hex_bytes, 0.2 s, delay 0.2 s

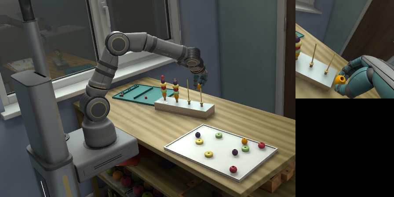R 169 548 1466, -21 95 22, 74 0 68, 16, tips 13 25 104, 20 54 105, 6 52 105. Base. Camera 746, -5 37 93, 99 12 0

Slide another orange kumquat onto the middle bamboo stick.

9D9902873800800800FD0800800800800800800800800800800800800
